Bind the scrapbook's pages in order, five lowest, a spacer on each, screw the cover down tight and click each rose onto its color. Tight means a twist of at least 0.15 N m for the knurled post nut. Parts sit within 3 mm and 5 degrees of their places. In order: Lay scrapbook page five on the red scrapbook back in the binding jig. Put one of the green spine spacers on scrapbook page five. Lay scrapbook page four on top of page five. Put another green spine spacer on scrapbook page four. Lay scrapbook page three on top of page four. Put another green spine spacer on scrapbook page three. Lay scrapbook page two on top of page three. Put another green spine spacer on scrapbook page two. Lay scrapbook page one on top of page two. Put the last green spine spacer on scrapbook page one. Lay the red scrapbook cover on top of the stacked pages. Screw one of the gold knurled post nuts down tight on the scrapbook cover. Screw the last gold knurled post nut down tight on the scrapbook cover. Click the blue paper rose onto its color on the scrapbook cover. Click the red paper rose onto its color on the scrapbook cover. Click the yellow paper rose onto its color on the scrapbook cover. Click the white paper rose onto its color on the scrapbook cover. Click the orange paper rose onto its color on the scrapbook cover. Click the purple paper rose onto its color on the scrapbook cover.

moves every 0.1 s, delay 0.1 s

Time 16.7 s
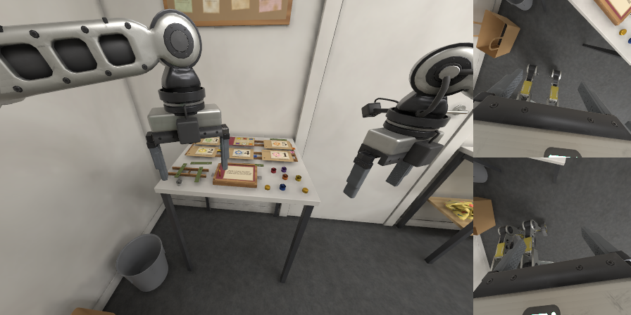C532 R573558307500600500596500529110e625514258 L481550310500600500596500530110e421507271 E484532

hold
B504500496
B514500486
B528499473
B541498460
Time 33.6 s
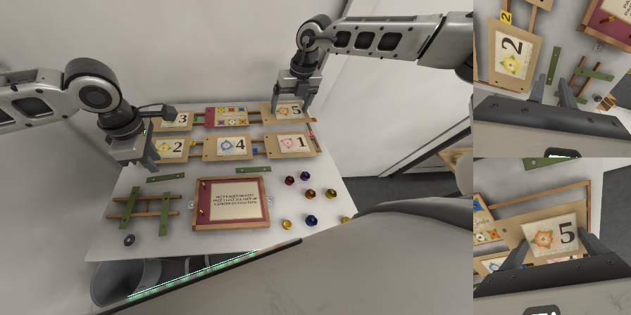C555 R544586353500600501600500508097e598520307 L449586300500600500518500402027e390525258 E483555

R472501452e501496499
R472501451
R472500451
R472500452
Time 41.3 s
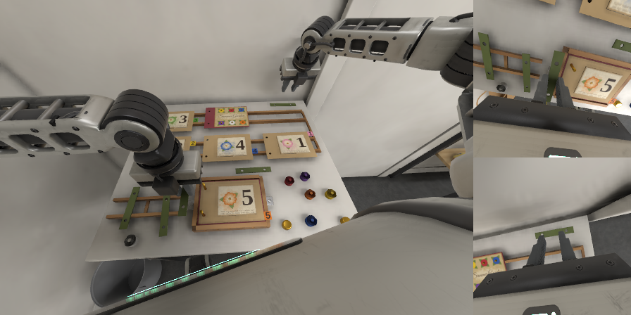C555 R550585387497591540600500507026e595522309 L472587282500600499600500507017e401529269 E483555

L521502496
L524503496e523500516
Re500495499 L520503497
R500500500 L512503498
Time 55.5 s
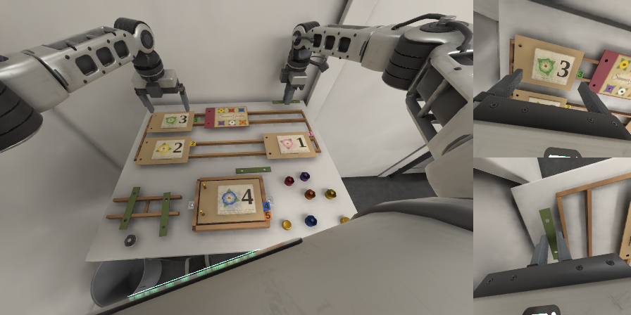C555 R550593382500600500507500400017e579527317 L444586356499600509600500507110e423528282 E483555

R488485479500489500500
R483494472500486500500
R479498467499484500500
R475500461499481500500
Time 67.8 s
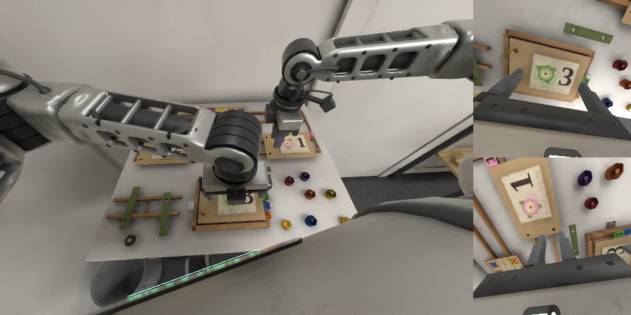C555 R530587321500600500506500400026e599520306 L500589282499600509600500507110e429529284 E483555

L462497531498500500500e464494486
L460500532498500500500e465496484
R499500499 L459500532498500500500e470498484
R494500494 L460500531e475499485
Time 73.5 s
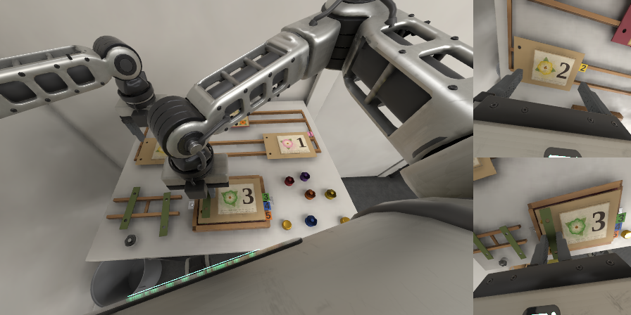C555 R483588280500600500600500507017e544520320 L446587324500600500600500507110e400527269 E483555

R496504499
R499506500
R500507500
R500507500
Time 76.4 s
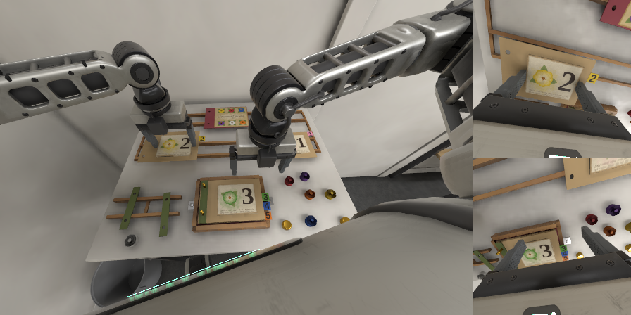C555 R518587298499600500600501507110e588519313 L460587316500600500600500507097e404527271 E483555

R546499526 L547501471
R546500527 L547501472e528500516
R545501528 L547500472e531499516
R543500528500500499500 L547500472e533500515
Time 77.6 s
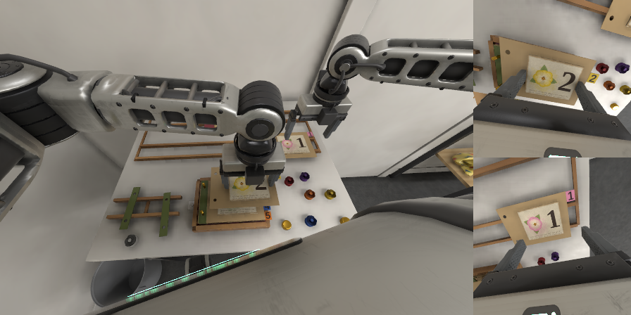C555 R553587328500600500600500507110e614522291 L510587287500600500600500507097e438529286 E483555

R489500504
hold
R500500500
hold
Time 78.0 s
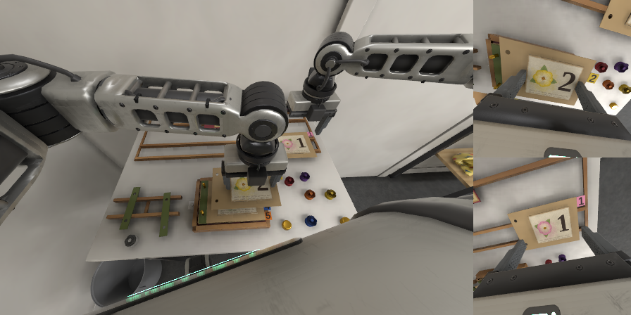C555 R548587331500600500600500507110e611522296 L511587287500600500600500507097e438529286 E483555

hold
L490501494
L481502488
L479503487
L483503490
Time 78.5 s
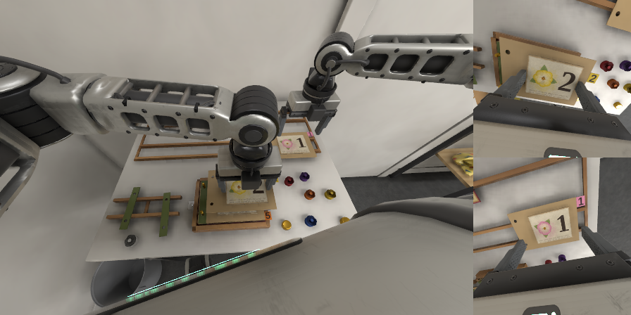C555 R549587331500600500600500507110e611522296 L507587285500600500600500507097e434529285 E483555

L490503494
L497503498
L500505500
L500507500
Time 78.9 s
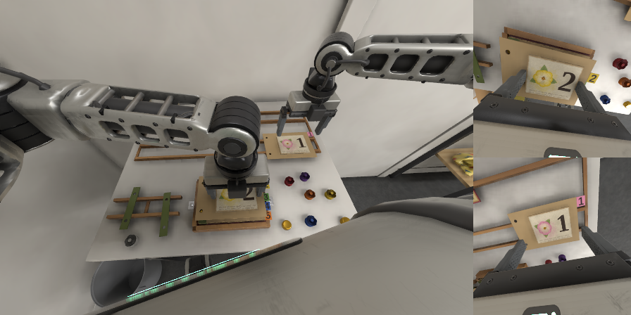C555 R549587331500600500600500507110e611522296 L502589282500600500600500507097e430530284 E483555

L500508500
L500506500
L500503500
L500501500
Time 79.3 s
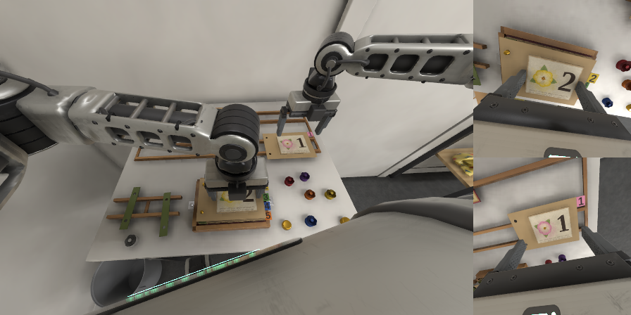C555 R549587331500600500600500507110e611522296 L502592282500600500600500507097e430532284 E483555

hold
hold
L500504500
L500508500
L500506500
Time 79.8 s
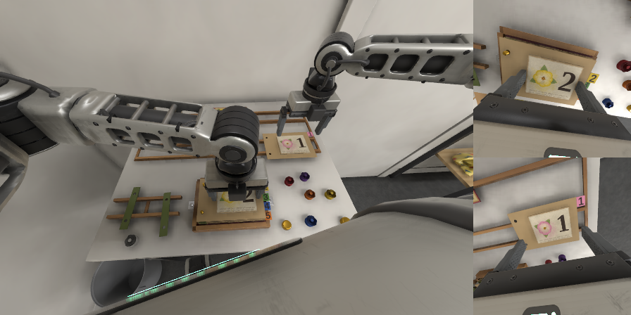C555 R549587331500600500600500507110e611522296 L502593282500600500600500507097e430532284 E483555

L500502500501500500513
hold
hold
hold
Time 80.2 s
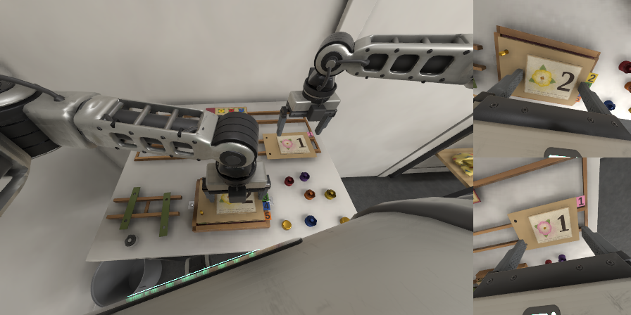C555 R549587331500600500600500507110e611522296 L502594282500600501600500507110e430533284 E483555

L500498500
L499489500
L495479500500500500460
L478481499500500500460e477487494
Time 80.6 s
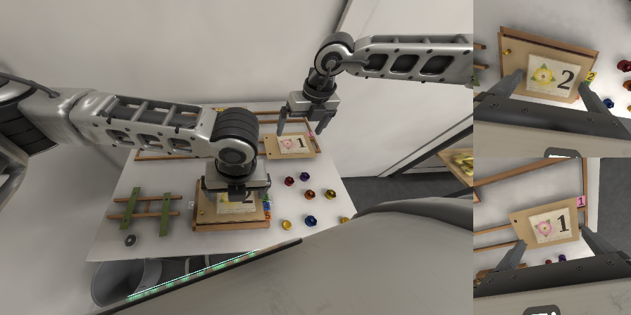C555 R549587331500600500600500507110e611522296 L502591282500600501600500507110e430532284 E483555

L459490497499500500460e459489487
Re498498501 L448497497499500500460
L445499496500500500460
L445499496500500500486
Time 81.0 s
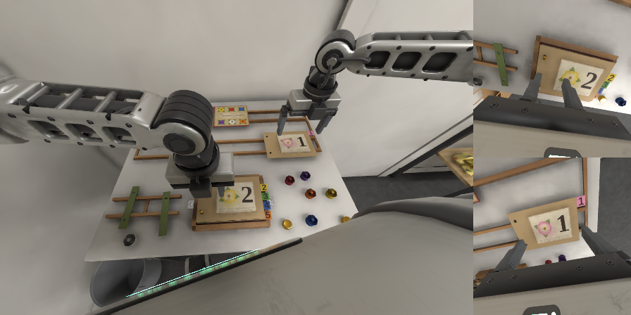C555 R549586331500600500600500507110e611521295 L484586280500600500600500507029e415527278 E483555

L444501496
L444500497
L444500496
L445500496
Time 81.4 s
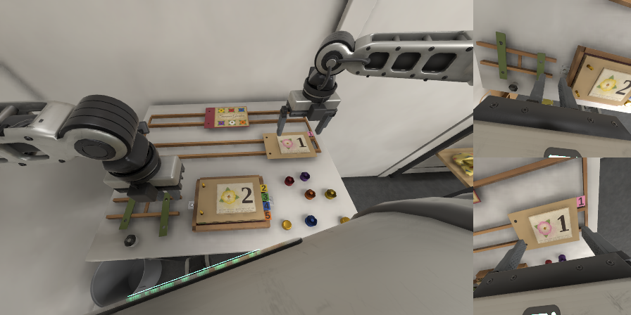C555 R549587331500600500600500507110e611520296 L460587278501600500600499507027e393526261 E483555

L447500497
L454500498
L463500498
L475500498
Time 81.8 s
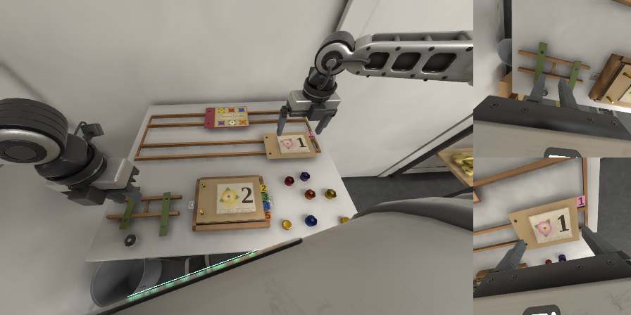C555 R549587331500600500600500507110e611520296 L439587277501600500600499507027e380526239 E483555

L485500499
L493500500
hold
hold
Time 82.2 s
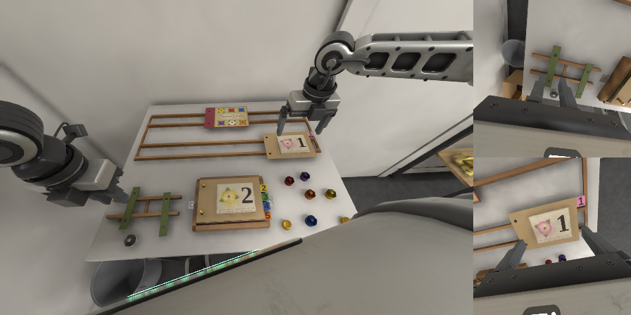C555 R549587331500600500600500507110e611520296 L433587276500600500600500507027e377526231 E483555

hold
L500509501
L500518501
L500525501e501507503
L500526501e502507504
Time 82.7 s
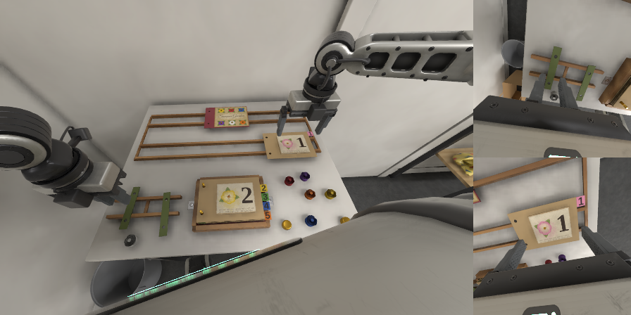C555 R549587331500600500600500507110e611520296 L433590276500600500600500507027e377527232 E483555

L500523501
L500517501
L500509500
hold
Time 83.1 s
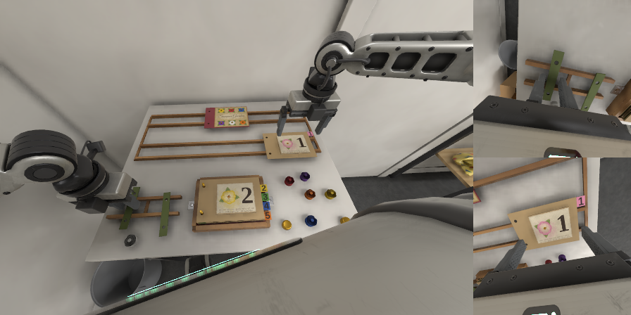C555 R549587331500600500600500507110e611520296 L433600277500600500600500507027e378531233 E483555

hold
L500500500500500500483
hold
hold
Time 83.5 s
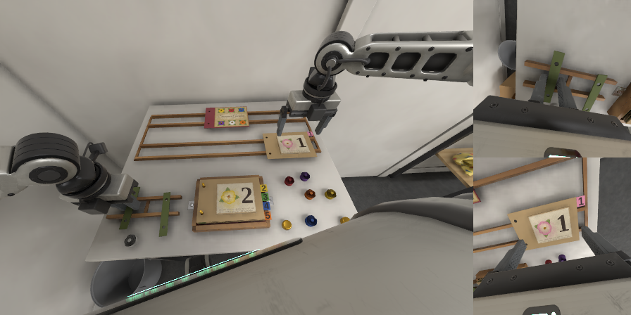C555 R549587331500600500600500507110e611520296 L433601277500600500600500507017e378531233 E483555

hold
L500498500
L500489500
L502479500
L510471500
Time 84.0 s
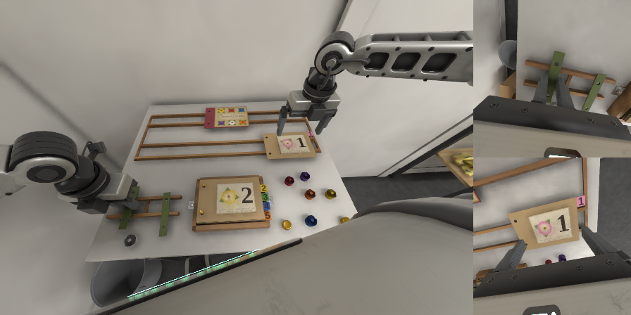C555 R549587331500600500600500507110e611520296 L433599277500600500600500507017e378530233 E483555

L521469501
L535480502
L547493502e522497548
L552499503e528499552
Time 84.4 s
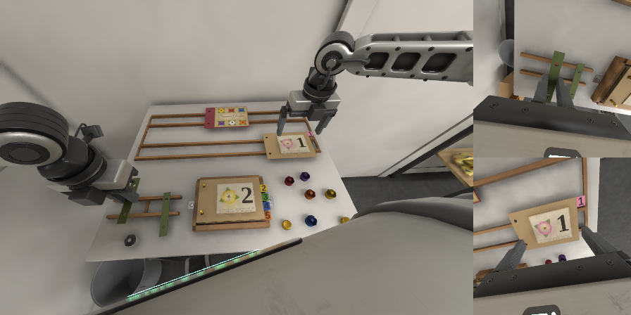C555 R549587331500600500600500507110e611520296 L442588277500600500600500507017e380527241 E483555

L551500503e532500549
L545501502
R500500500 L538501501
L528500502
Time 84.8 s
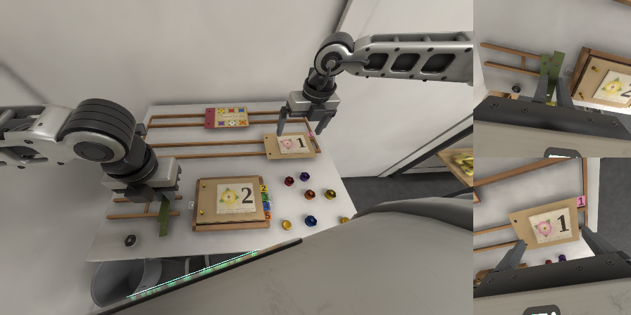C555 R549587331500600500600500507110e611521296 L463588279500600500600500507017e393527262 E483555

L518500501
L508500500
L502500500
hold
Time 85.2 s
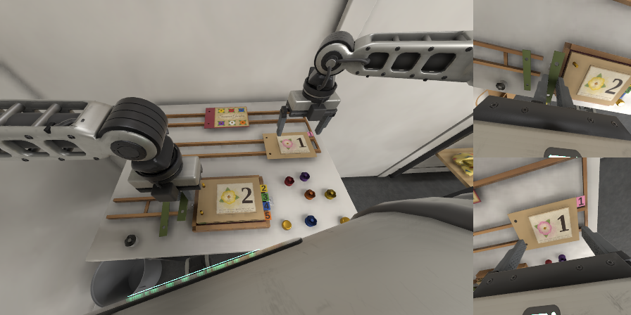C555 R549587331500600500600500507110e611520296 L472588279500600500600500507017e400528269 E483555

hold
L500500500
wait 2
L511501501
L521502501
L523502502
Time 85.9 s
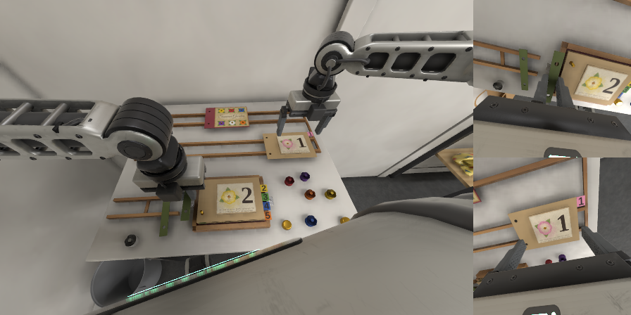C555 R549587331500600500600500507110e611520296 L475588280500600500600500507017e402528270 E483555

L519502501
L511503501
L504504500
L500506500
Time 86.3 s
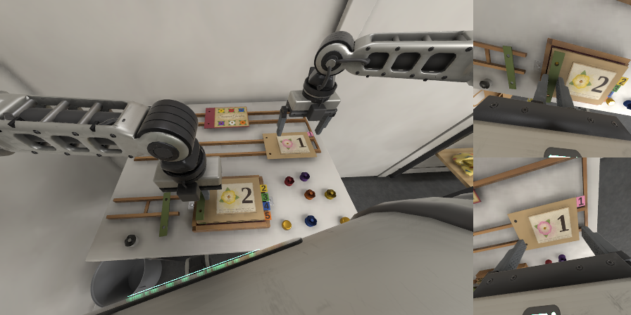C555 R549587331500600500600500507110e611520296 L481589280500600500600500507017e409529275 E483555

L500507500
L500507500
L500506500
hold
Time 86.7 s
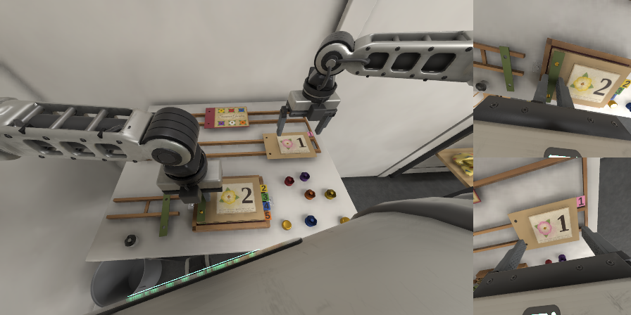C555 R549587331500600500600500507110e611520296 L481592280500600500600500507017e409531275 E483555

hold
L500500500
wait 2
R500509500 L500503500
R500518500 L500505500
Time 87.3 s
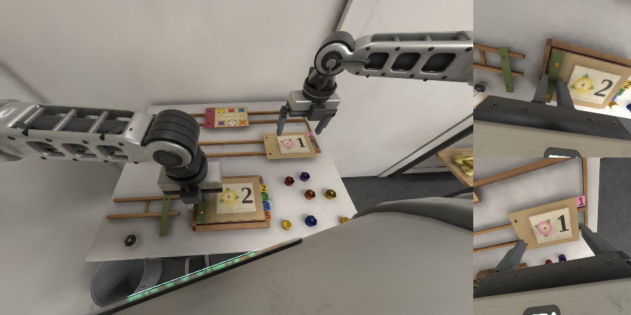C555 R548587331500600500600500507110e611520296 L481593280500600500600500507017e409531275 E483555

R499525501 L500504500
R499526501 L500501500500500501510
R500523500 L500500500500500500509
R500516500 L500500500500500500500
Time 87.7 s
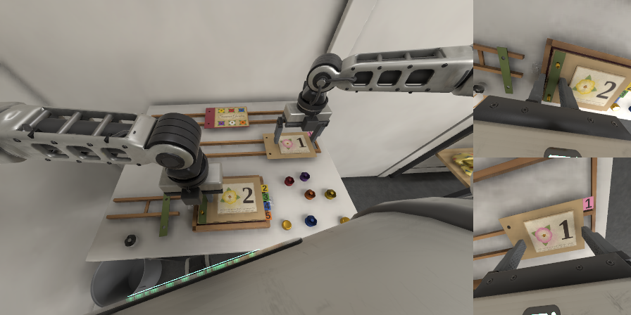C555 R548597331500600500600500507110e609523297 L481594280499600500600501507027e410532275 E483555

R500508500
R500503500500501500476 L500498500
L500490500
R500502500500500500500 L497481499
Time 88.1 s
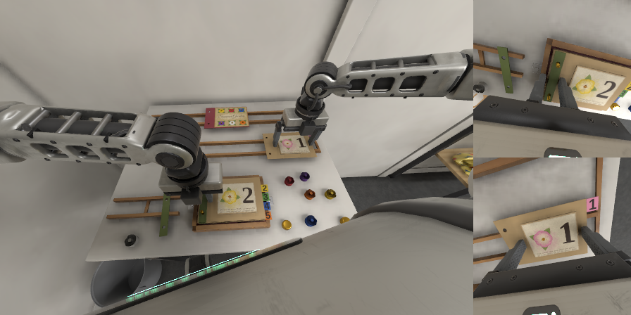C555 R548600331500600500600500506099e609524298 L481593280500600500600500507026e410532275 E483555

L482482497500498500500
R501500500 L466488494500496500500
R501492500 L455495491500495500500e460492467
R500480499 L453498490500495500500
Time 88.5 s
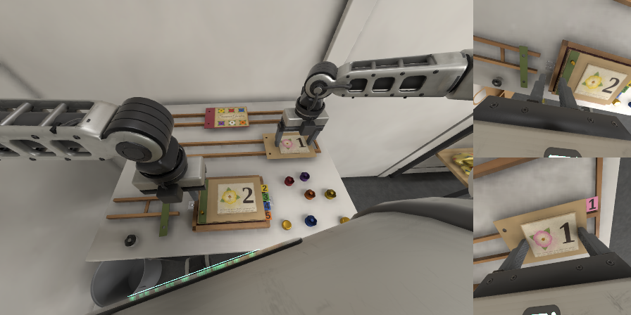C555 R548600331500600500600500507097e609524298 L471587278500600500599500511026e402528270 E483555

R493469494 L457499490500496500500
R486466486 L463500492500497500500
R477477476 L473501495500497500500
R468491468e486493514 L482501496
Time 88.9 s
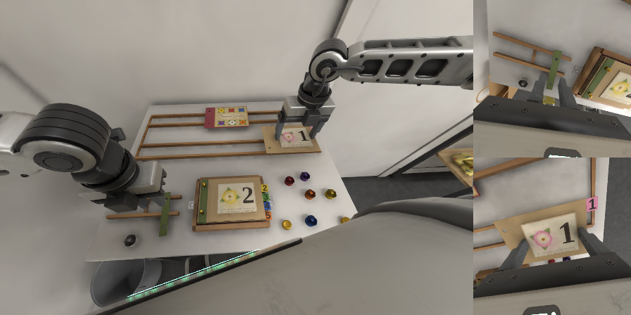C555 R544587327500600501600500507097e610522297 L454586274500600501599500516026e387526253 E483555

R464499463e480493519 L491500498
R464501463e476494521
R464501463
R464500463
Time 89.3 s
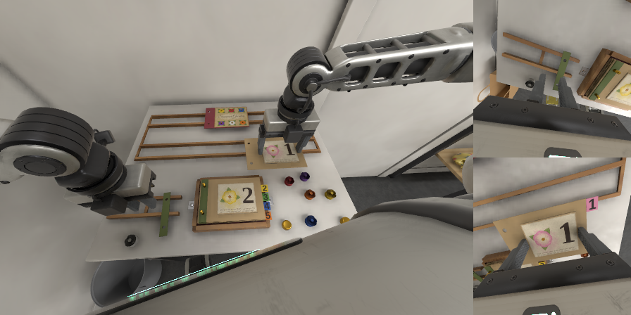C555 R530587311500600500600500507097e602519304 L451587273500600500598500517026e383526247 E483555

R464500463
R466501465
R470500469
R476500475e464496513
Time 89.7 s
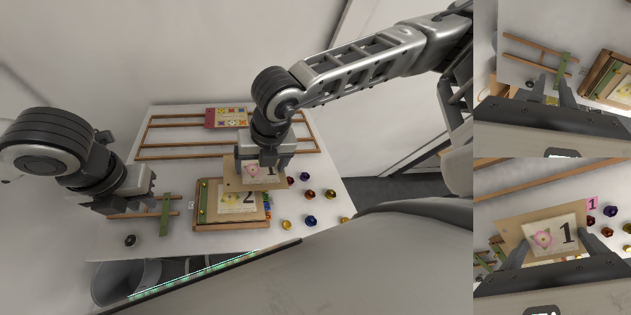C555 R515587296500600500600500507097e585518314 L451587273500600500598500517026e383526247 E483555

R483500483
R490500490
R495500495
hold
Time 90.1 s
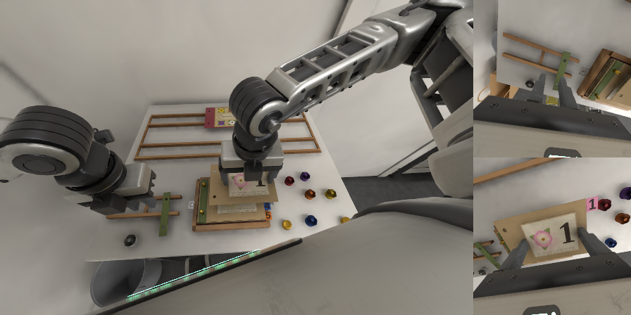C555 R509587289500600500600500507097e573517318 L451586273500600500598500517026e384526247 E483555

hold
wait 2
R493501492
R486501484500501500500
R483501482
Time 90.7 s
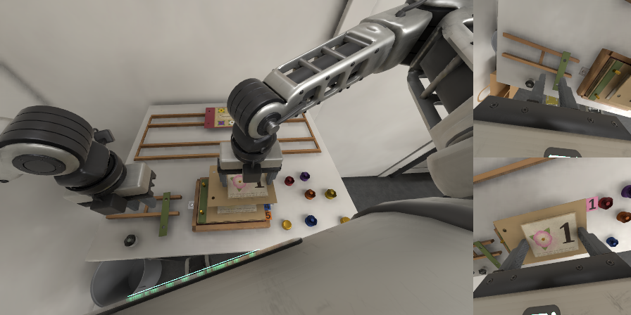C555 R507587287500600500600500507097e571517319 L451586273500600500598500517026e383526247 E483555

R486502486
R492503492
R497504497
R500506500
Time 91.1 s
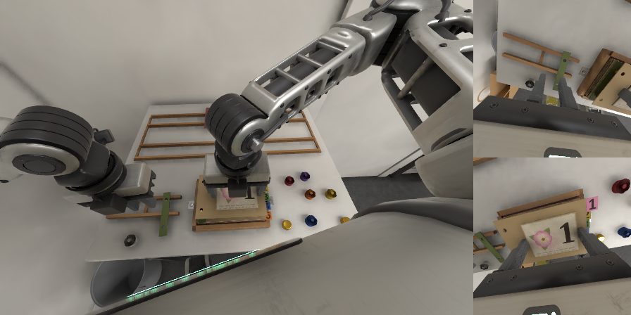C555 R502588281500600500600500506097e561518320 L451586273500600500598500517026e384526247 E483555

R501507500
R500507500
R500506500
R500504500
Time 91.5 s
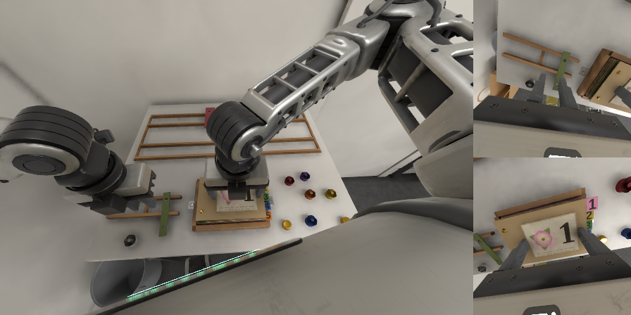C555 R502590281500600500600500506097e560520321 L451586273500600500598500517026e383526247 E483555

hold
hold
hold
R500501500 L509504503
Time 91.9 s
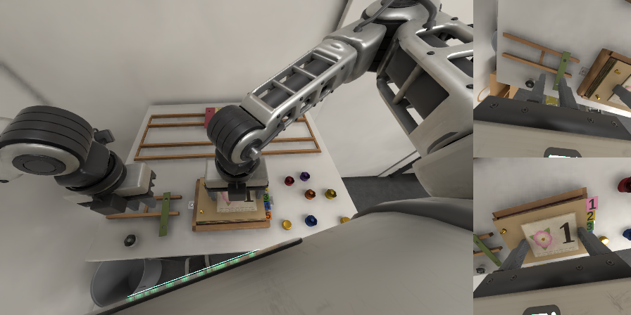C555 R502592281500600500600500506097e560521321 L451586273500600500598500517026e383526247 E483555

R500503500 L518508505
L516512505
R500501500500500500513 L508514503
L502517501500500500500
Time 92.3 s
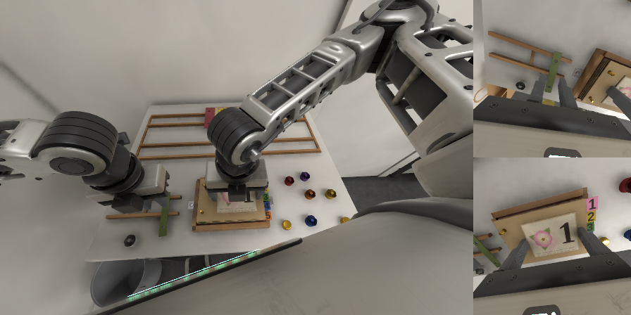C555 R502592281500600500600500506097e560521321 L456590275500600500598500517026e387528253 E483555

L501521500
L501521500
R500498500 L500519500e502506501
R501490502 L499511500e502501501
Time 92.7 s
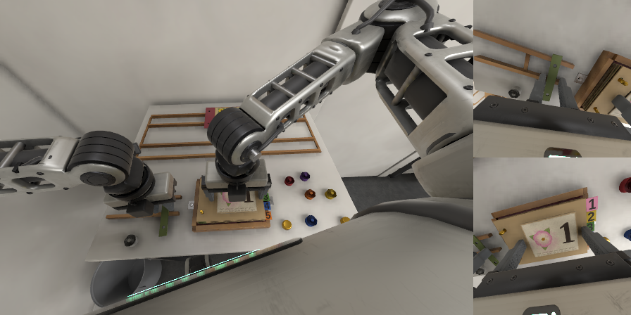C555 R502592281500600500600500506110e560521321 L457599275500600500598500517026e388533254 E483555

R502482506500501500490 L500504500500500500483e500501500
R504484516500505500500
R507492528500510500500
R510498540500514500500
